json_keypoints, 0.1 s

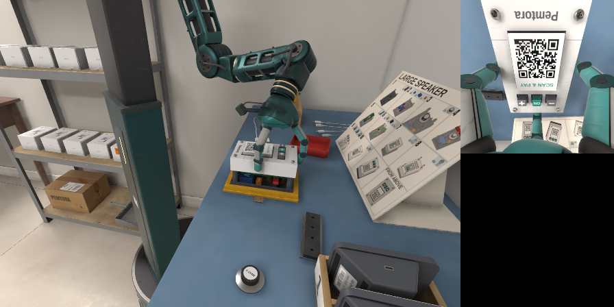R 120 -383 939, 0 0 -100, 98 18 0, 114, tips 0 -67 153, 57 33 153, -55 32 153. Base. Camera -290 -746 1239, 52 71 -48, 81 -59 0
{"arm": {"points": [119.5, -383.1, 1059.3, 53.4, -395.4, 939.3, 185.7, -371.2, 939.4], "thumb": [0.0, -67.5, 152.8], "index": [56.8, 32.8, 152.7], "middle": [-55.0, 31.7, 152.7]}, "base": [0.0, 0.0, 0.000]}

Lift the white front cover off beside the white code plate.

{"arm": {"points": [118.0, -384.7, 1067.5, 59.4, -395.0, 947.4, 176.7, -373.6, 947.5], "thumb": [0.0, -51.2, 153.5], "index": [34.3, 19.6, 152.4], "middle": [-33.0, 18.9, 151.6]}}
